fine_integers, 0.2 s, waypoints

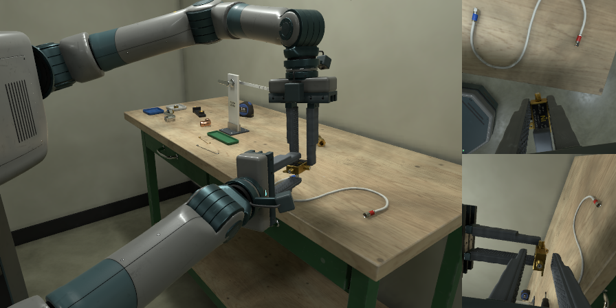R 714 66 131, 42 90 -8, 7 -12 -99, 40. L 732 104 140, 7 -12 -99, 90 -42 11, 27. Camera 717 -598 417, -18 92 -36, 98 19 -2
71415,6563,13119,-16430,2677,-4220,4030,73201,10424,13958,25304,16130,-115,2695

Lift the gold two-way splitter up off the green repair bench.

71509,6655,13093,-16434,2687,-4229,30,73197,10422,13978,25303,16134,-120,0
